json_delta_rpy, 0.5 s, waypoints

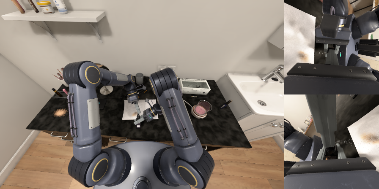R 305 42 73, -38 85 -38, 70 0 -71, 32. L 356 23 125, -67 -31 -67, -71 0 71, 0. Head 0 52. Camera 48 0 710, 62 0 -79, 0 -100 0

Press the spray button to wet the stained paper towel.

{"right": {"position": {"x": 4.1, "y": 0.4, "z": 4.0}, "rotation": {"roll": 0.3, "pitch": -0.4, "yaw": -0.3}, "grip": 0.00}, "left": {"position": {"x": 10.4, "y": -0.5, "z": 10.1}, "rotation": {"roll": 0.2, "pitch": 0.2, "yaw": -0.1}}}
